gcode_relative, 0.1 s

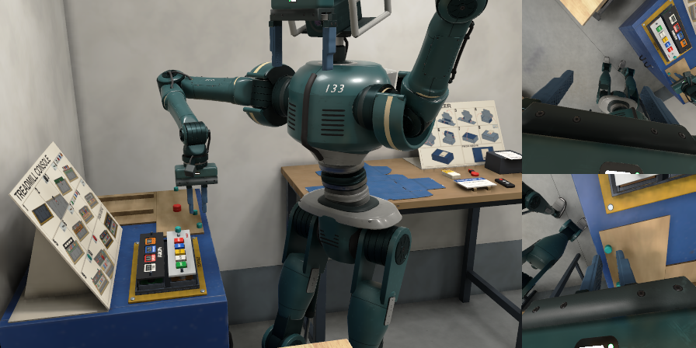R 300 -260 965, 1 0 -100, 82 -57 1, 24. L 379 172 1385, 0 0 -100, 0 -100 0, 110. Base. Camera 1129 798 1472, -68 -67 -30, -70 72 -2

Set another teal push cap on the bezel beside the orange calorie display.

T1 G91 G1 X-0.4 Y-0.2 Z-0.1
